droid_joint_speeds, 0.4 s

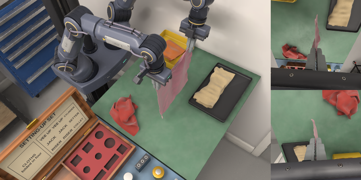R joints -36 42 -38 54 7 93 96, 555 -125 302, 0 5 -100, -100 0 0, 2. L joints -26 37 -23 57 8 89 98, 556 110 300, 0 -26 -97, 100 0 0, 2. Torso joints 525. Camera 889 -548 1091, -41 38 -83, 78 62 -10

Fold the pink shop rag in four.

[0.03, 0.04, 0.01, -0.05, 0.01, 0.00, 0.00, 1.00, 0.03, 0.04, 0.00, -0.05, 0.01, 0.01, -0.02, 1.00, 0.000]
